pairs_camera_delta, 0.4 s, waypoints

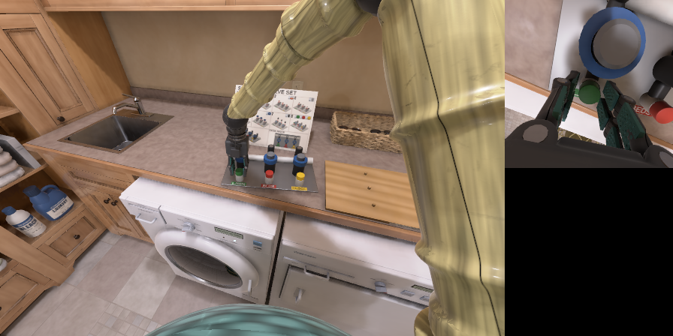R -55 5 757, 0 77 64, 99 7 -8, 40. Base. Camera 558, 0 -76 -65

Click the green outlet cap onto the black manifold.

position x=+0 y=-20 z=-16 rotation rx=-0.1 ry=+0.0 rz=+0.0
